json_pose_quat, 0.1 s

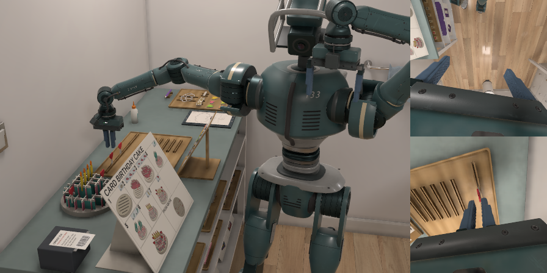R 71 -755 102, -2 0 -100, 23 -97 0, 13. L 314 161 540, 0 0 -100, 0 100 0, 110. Base. Camera 1588 440 1001, -81 -41 -42, -45 89 -1
{"right": {"position": [0.071, -0.755, 0.102], "rotation": [0.001, -0.993, -0.118, 0.008], "gripper": 0.013}, "left": {"position": [0.314, 0.161, 0.540], "rotation": [0.000, 0.000, 1.000, -0.001], "gripper": 0.110}, "base": [0.000, 0.000, 0.000]}

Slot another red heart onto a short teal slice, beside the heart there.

{"right": {"position": [0.071, -0.755, 0.085], "rotation": [0.000, -0.993, -0.117, 0.007]}}
